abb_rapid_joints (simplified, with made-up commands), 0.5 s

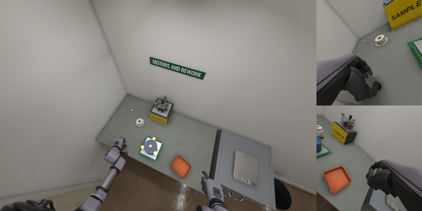R joints -44 -8 134 -2 -53 -7, 231 -250 246, 0 0 -100, 100 0 0, 0, tips 32 78 94, 26 110 121, 5 41 64, -11 37 59, -27 36 54. L joints -21 6 79 -25 -26 48, 304 350 55, 0 0 -100, -91 -41 0, 33, tips 15 -23 124, 23 -70 125, 5 -70 125, -11 -40 66, -27 -38 59. Torso joints 702. Base. Camera 223 21 1018, 47 15 -87, 31 -95 0
T_ROB_R: MoveAbsJ [-43.9,-7.7,133.8,-1.5,-52.9,-6.8], v10, fine, tool0;
T_ROB_R: g_MoveTo 0.0;
T_ROB_R: Set_thumb [32.5,78.2,94.3];
T_ROB_R: Set_index [26.5,110.1,121.2];
T_ROB_R: Set_middle [5.0,40.7,63.7];
T_ROB_R: Set_ring [-11.2,37.4,58.7];
T_ROB_R: Set_little [-26.9,36.3,54.3];
T_ROB_L: MoveAbsJ [-21.5,5.9,78.7,-25.1,-26.0,47.7], v10, fine, tool0;
T_ROB_L: g_MoveTo 32.6;
T_ROB_L: Set_thumb [15.1,-22.8,124.1];
T_ROB_L: Set_index [22.6,-70.3,124.9];
T_ROB_L: Set_middle [5.0,-70.5,125.1];
T_ROB_L: Set_ring [-11.3,-40.4,65.7];
T_ROB_L: Set_little [-27.1,-37.7,59.1];
Set_torso [702.1];
Set_base [0.0,0.0,0.0];

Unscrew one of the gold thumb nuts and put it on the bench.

T_ROB_R: MoveAbsJ [-43.9,-7.5,133.8,-1.5,-52.9,-6.7], v10, fine, tool0;
T_ROB_R: Set_thumb [32.4,78.1,94.3];
T_ROB_R: Set_index [26.5,110.0,120.8];
T_ROB_R: Set_middle [5.0,40.1,64.1];
T_ROB_R: Set_ring [-11.1,37.9,58.4];
T_ROB_R: Set_little [-26.6,36.3,54.2];
T_ROB_L: MoveAbsJ [-25.4,23.5,98.8,40.5,-38.8,-30.0], v600, fine, tool0;
T_ROB_L: g_MoveTo 32.7;
T_ROB_L: Set_thumb [15.2,-22.1,124.2];
T_ROB_L: Set_index [22.9,-70.7,124.9];
T_ROB_L: Set_middle [5.0,-70.6,125.1];
T_ROB_L: Set_ring [-11.4,-40.4,65.8];
T_ROB_L: Set_little [-27.1,-37.7,59.2];
